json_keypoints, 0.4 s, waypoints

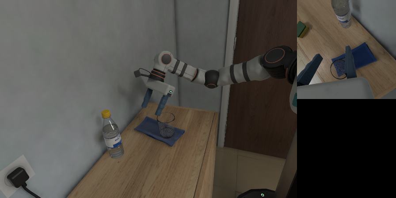R 552 -360 169, 57 18 -80, 31 -95 1, 79. Camera 720 280 556, -24 -84 -48, -93 34 -12
{"arm": {"points": [483.4, -381.3, 265.2, 536.6, -312.6, 168.8, 567.7, -406.7, 169.8]}}

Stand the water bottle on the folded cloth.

{"arm": {"points": [543.5, -362.4, 289.5, 629.2, -308.1, 211.8, 641.2, -394.9, 213.8]}}
